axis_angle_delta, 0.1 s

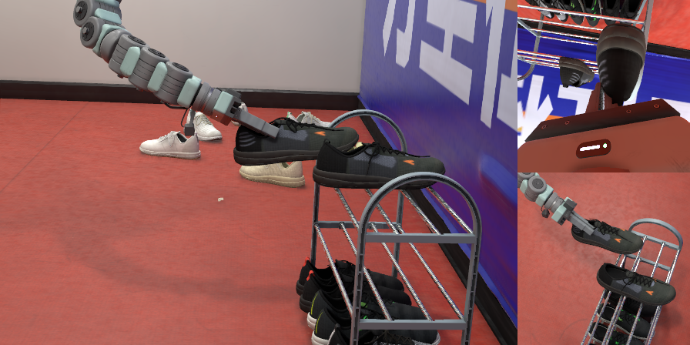R 409 -110 465, 91 -4 -41, -13 92 -36, 6. Camera 343 -2039 891, 2 97 -26, 100 -1 4

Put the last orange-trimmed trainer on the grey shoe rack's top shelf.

position: 5.3 0.2 0.9; rotation: 0.06 1.00 0.01 2.5; gripper: 0.0
